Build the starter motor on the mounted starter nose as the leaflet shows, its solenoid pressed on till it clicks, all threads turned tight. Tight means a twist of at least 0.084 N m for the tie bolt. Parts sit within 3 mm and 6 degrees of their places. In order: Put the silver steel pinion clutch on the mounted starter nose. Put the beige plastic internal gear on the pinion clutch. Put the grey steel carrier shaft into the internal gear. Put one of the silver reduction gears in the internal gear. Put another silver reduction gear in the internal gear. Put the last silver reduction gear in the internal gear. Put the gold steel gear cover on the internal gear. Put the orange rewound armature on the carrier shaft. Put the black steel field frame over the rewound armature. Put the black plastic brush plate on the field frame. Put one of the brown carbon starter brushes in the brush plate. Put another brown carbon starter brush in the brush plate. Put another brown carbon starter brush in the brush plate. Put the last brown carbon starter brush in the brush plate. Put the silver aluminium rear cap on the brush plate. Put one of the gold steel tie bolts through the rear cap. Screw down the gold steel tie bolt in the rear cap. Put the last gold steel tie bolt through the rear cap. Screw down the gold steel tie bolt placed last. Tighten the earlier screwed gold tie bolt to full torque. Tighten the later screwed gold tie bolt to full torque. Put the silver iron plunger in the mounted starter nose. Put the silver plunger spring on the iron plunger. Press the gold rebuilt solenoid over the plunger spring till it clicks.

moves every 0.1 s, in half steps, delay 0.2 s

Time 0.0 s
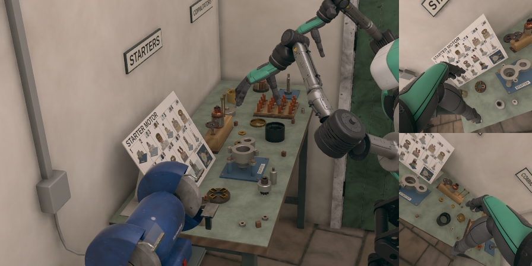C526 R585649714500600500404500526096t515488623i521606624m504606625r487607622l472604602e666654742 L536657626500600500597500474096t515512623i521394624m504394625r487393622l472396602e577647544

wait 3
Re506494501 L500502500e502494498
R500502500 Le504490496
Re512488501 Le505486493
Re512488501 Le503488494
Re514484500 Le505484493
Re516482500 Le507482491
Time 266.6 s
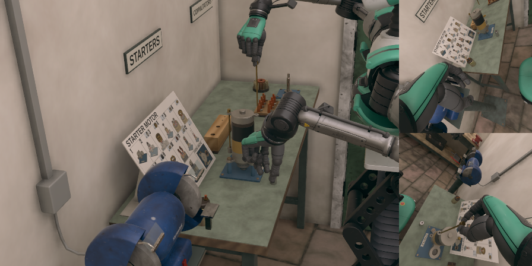C526 R536636659500600500453500412001t516535624i516556626m507545563r490543556l478542551e622604706 L531654513501600500538500408024t515473624i523433625m506434625r490459566l479461560e612621456

R500498496
hold
hold
hold
R500514504
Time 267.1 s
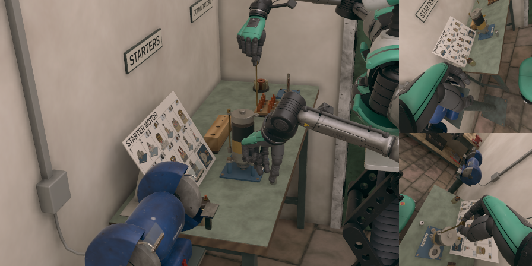C526 R536636658500600501453501412001t516535624i516556626m507545563r490543556l478542551e622604706 L530654512501600500538500408024t515473624i523433625m506434625r490459566l479461560e612621456

R502526504
R502530502
R500524502
R500514502
hold
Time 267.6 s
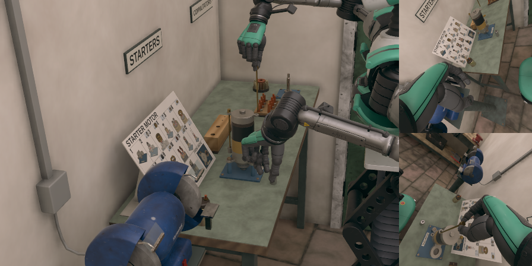C526 R536642659500600500453500412001t516535624i516556626m507545563r490543556l478542551e623606706 L530654513501600500538500408024t515473624i523433625m506434625r490459566l479461560e612621456

hold
hold
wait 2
R500498498
hold
hold
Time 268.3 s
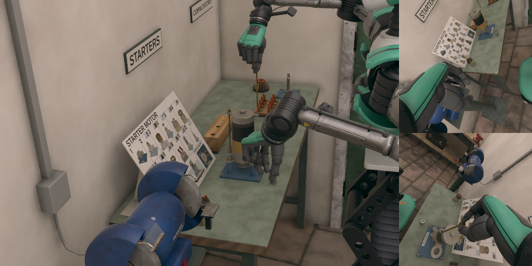C526 R536642659500600500453500412001t516535624i516556626m507545563r490543556l478542551e623606706 L530654513501600500538500408024t515473624i523433625m506434625r490459566l479461560e612621456

hold
R498502500496500502500
R498502500492500505500
hold
R500500500498500502500
hold
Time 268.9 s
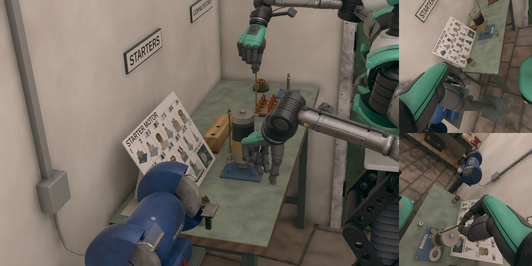C526 R536642659498600497453497412001t516535624i516556626m507545563r490543556l478542551e624607707 L530654513501600500538500408024t515473624i523433625m506434625r490459566l479461560e612621456

hold
R500504500
R502508500
R502510500
R500508500
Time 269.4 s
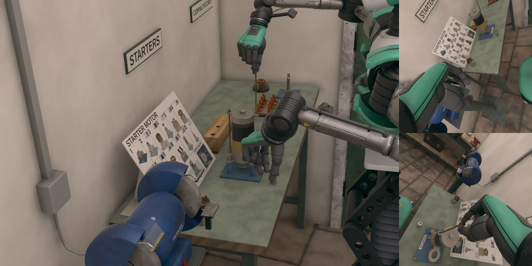C526 R536643659497600497453496412001t516535624i516556626m507545563r490543556l478542551e624608707 L530654513501600500538500408024t515473624i523433625m506434625r490459566l479461560e612621456

hold
hold
R500500500
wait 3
R500520500
R500544500
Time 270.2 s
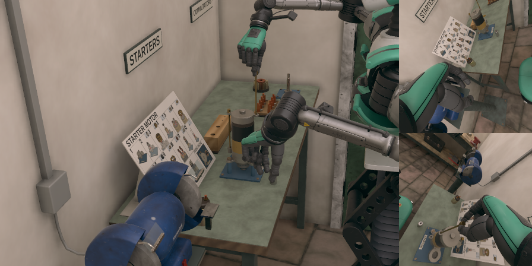C526 R536645659497600497453496412001t516535624i516556626m507545563r490543556l478542551e625608707 L530654513501600500538500408024t515473624i523433625m506434625r490459566l479461560e612621456

R500560500
R500566500
R502570500
R502570500t501514495e500510502
R500568500
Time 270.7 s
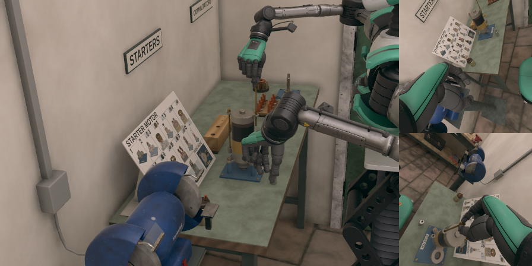C526 R536658659498600497453496412001t516535624i516556626m507545563r490543556l478542551e625612707 L530654513501600500538500408024t515473624i523433625m506434625r490459566l479461560e612621456

R498564500
R500552500
R502534500
R502516500
hold
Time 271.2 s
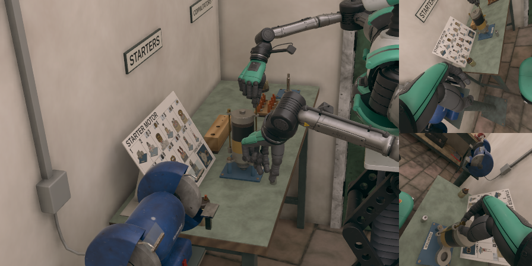C526 R536674659498600497454496412001t515535624i516556626m507545563r490543556l478542551e624615707 L530654513501600500538500408024t515473624i523433625m506434625r490459566l479461560e612621456

hold
hold
R500506500498500500500
R500514500
R500518500
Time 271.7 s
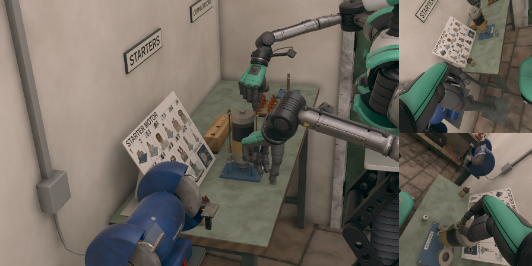C526 R536676659497600497454496412000t515535624i516556626m507545563r490543556l478542551e624615707 L530654513501600500538500408024t515473624i523433625m506434625r490459566l479461560e612621456

R500516500
hold
R500502500
hold
hold
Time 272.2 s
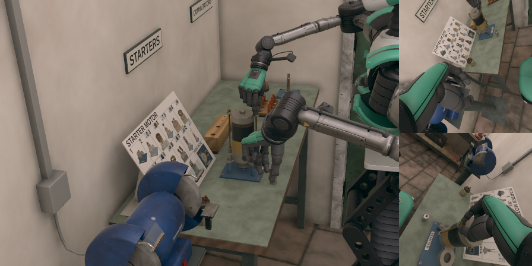C526 R536679659497600496454496412001t515535624i516556626m507545563r490543556l478542551e624616707 L530654513501600500538500408024t515473624i523433625m506434625r490459566l479461560e612621456

R500500500504506496500
R502500498507516493500
R502500498506530495500
R502500500502546498500
R502500500502562498500
R502500500502572500500e528490503
